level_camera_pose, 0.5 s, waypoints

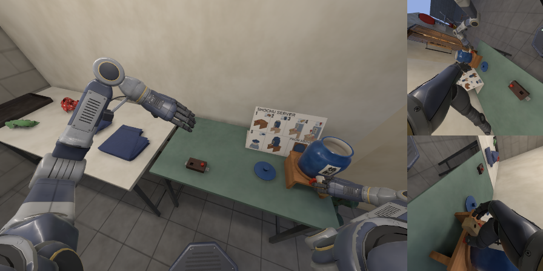R 552 622 251, 15 87 48, -95 -1 31, 53, tips 15 13 124, 24 80 125, 6 81 126, -10 40 62, -22 39 58. L -116 339 391, 17 89 42, -90 -3 43, 96, tips 15 32 111, 21 -125 112, 4 -126 112, -12 -126 109, -29 -120 89. Base. Camera 786, 0 72 69, 100 0 0
R638656313515587548405499531053t500500500i500500500m500500500r500500500l500500500 L471585348517589542410497543096t500500500i500500500m500500500r500500500l500500500 B500500500

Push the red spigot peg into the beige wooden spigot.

R634647310516587548405500532053r500500503l500500502 Lt500499501i501500500l500499498
